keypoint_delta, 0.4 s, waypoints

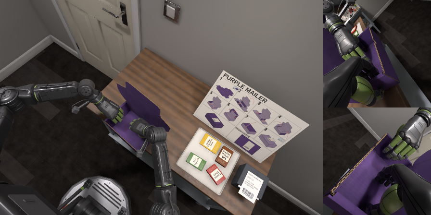R -47 942 287, 7 99 11, -82 0 57, 58, tips 15 10 124, 21 83 125, 4 84 126, -12 84 122, -27 86 109. L -187 922 355, 7 100 5, -81 3 59, 21, tips 16 -32 122, 21 -66 124, 4 -71 124, -12 -71 122, -27 -73 109. Base. Camera 1810, 6 91 42, 100 -7 0

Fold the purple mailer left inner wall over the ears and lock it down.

R498510499501497496507501490t500500500i502498501m500500500r500499500l500500500 L503505507506500483475502501t502478493i499512497m500507499r500507500l500506500 B500500500
